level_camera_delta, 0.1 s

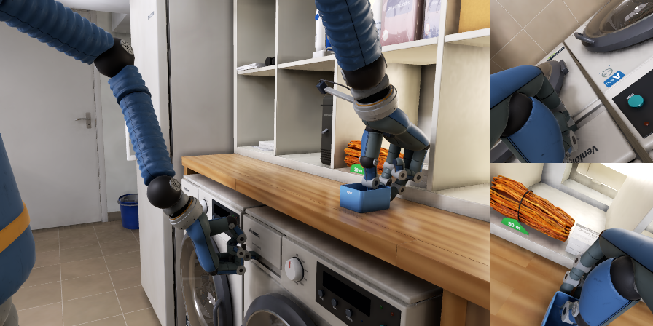R 326 200 885, -8 98 15, 90 0 44, 14, tips 27 54 198, 42 93 200, 11 95 200, -19 65 107. L 21 406 1022, 92 19 35, 18 -98 5, 0, tips 37 -71 129, 29 -96 203, 10 -70 120, -18 -64 107. Camera 1162, 0 15 99, 100 0 0

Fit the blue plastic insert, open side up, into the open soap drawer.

R501499499500500500491t500504500i499493499m500495500r500500500 L492491493501500499500t500500500i507542485m500500500r500500500
